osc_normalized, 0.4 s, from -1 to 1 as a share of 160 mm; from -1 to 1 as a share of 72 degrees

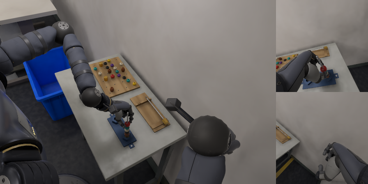R 478 -391 385, 0 0 -100, 100 0 0, 21, tips 16 22 106, 17 73 107, 6 44 74, -10 40 66, -22 39 59. L 459 -65 132, 3 -36 -93, -100 -9 0, 11, tips 15 -29 124, 15 -65 125, 7 -45 63, -10 -42 56, -22 -41 51. Base. Camera 143 -465 895, 45 50 -74, 78 -62 6

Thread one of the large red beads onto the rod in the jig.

[0.000, 0.000, 0.000, 0.000, 0.000, 0.000, 0.56, 0.000, 0.000, 0.000, 0.000, 0.000, 0.000, 0.000, 0.000, 0.000, 0.000, 0.000, 0.000, 0.000, 0.000, 0.000, 0.000, -0.003, -0.044, 0.000, 0.000, 0.000, 1.00, 0.000, 0.000, 0.000, 0.000, 0.000, 0.000, 0.000, 0.000, 0.000, 0.000, 0.000, 0.000, 0.000, 0.000, 0.000, 0.000, 0.000, 0.000]
